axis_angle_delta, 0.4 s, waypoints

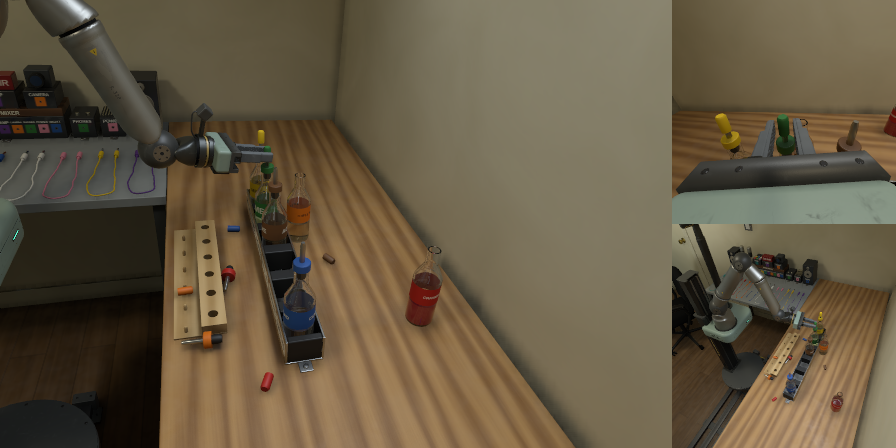R 660 124 216, 97 19 -17, 19 -98 0, 25. Base. Camera 516 -839 655, 27 80 -53, 96 -27 9

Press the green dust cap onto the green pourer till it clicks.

position: 0.0 0.0 1.2
base: 0.0 0.0 0.0
